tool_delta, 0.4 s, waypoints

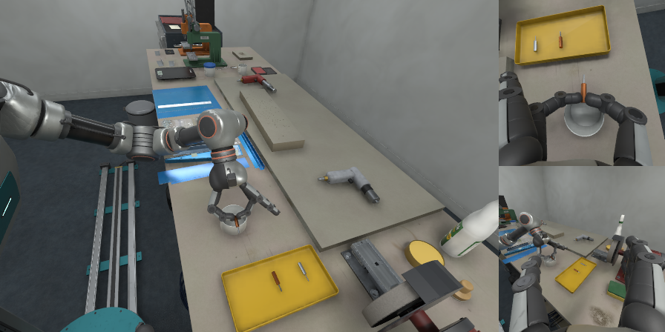R -21 268 15, 56 7 83, 83 -12 -55, 126, tips 0 -75 145, 23 74 147, 0 74 147, -23 74 147. L 8 489 353, 25 80 -54, -96 17 -21, 3, tips 0 13 129, 23 -96 135, 0 -7 130, -23 -96 135. Camera 1459, 5 66 75, 100 -8 0

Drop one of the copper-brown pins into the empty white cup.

R500500500 L459503487509500487497t500499500i500500500m500503498r500500500
